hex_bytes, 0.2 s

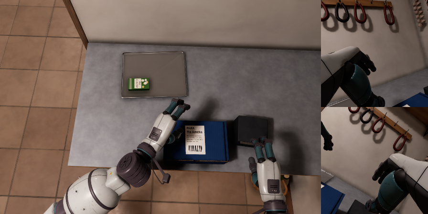R 325 843 157, 2 67 74, 1 -74 67, 60, tips 21 18 153, 30 98 154, 6 98 154. L 83 851 276, 57 65 50, -13 68 -72, 76, tips 21 -9 153, 30 -105 154, 6 -106 154. Base. Camera 1044, 1 94 35, 100 -1 0

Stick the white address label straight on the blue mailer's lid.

8008008008008008007F880080080080080080080080080073480B6878827A97F75C78097F3800800800800800800800800800800
